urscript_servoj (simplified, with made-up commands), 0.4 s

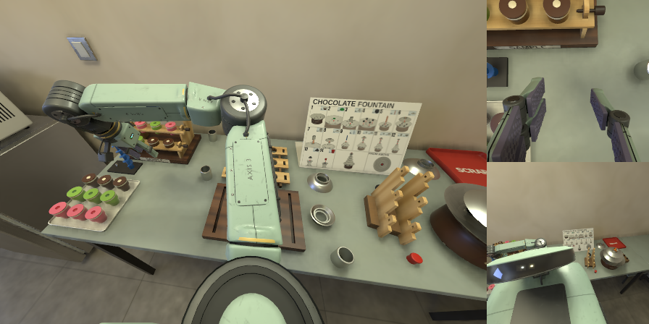R joints -3 111 -85 98 -92 97 -78, 617 405 169, 40 -2 -92, -3 -100 1, 52. Torso joints 619. Base. Camera 236 10 551, 70 9 -71, 12 -99 0
servoj([-0.0469, 1.9386, -1.4851, 1.7051, -1.5973, 1.6987, -1.3677])
rq_move(144)
set_torso([0.619])
set_base([0.000, 0.000, 0.0000])

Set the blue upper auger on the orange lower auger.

servoj([-0.2935, 1.9117, -1.5998, 1.4925, -1.6957, 1.6492, -1.4062])
set_base([0.000, 0.000, -0.0001])
